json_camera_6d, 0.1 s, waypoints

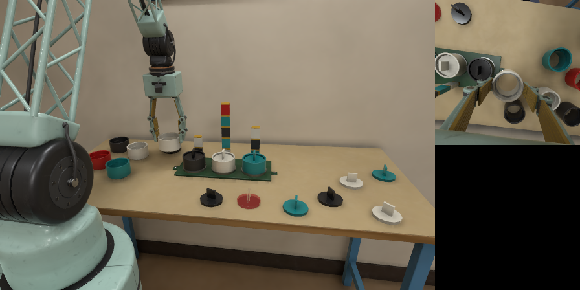R -189 -35 1064, 3 92 40, -98 -5 17, 88. Base. Camera 1289, -3 -92 -39
{"arm": {"position": [-0.189, -0.035, 1.064], "rotation": [-0.178, 0.401, -0.899, -0.984, -0.046, 0.174], "gripper": 0.088}, "base": [0.000, 0.000, 0.000]}

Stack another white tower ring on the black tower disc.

{"arm": {"position": [-0.152, -0.056, 1.037], "rotation": [-0.178, 0.390, -0.904, -0.983, -0.036, 0.178], "gripper": 0.079}, "base": [0.000, 0.000, 0.000]}
